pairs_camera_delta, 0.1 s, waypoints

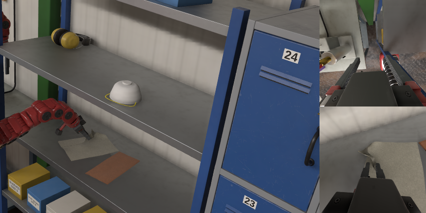R -349 141 2008, 30 52 80, 52 61 -59, 18. L -783 -187 2070, -13 90 42, 76 37 -53, 80. Camera 1057, 13 -89 -43

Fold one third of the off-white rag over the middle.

R: position x=-4 y=-17 z=+1 rotation rx=+3.8 ry=-0.6 rz=+2.5 | L: position x=+0 y=+0 z=+0 rotation rx=+0.1 ry=+0.0 rz=+0.1
